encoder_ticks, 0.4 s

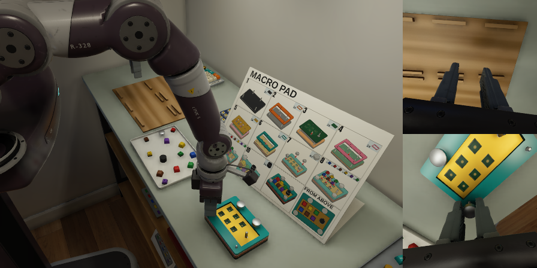R joints 3 53 24 84 1 20 -164, 470 -208 55, -1 1 -100, -35 -94 0, 21. L joints 40 45 15 99 0 21 -31, 365 441 120, -1 -1 -100, -15 99 0, 36. Torso joints 864. Base. Camera 321 -674 683, 20 75 -63, 96 -27 -1
2081,2650,2324,3000,2060,2273,186,21,2500,2565,2221,3173,2050,2285,1691,36,864,0,0,2048

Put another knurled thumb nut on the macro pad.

2083,2652,2326,2999,2061,2269,180,17,2500,2565,2221,3173,2049,2285,1692,36,864,0,0,2048
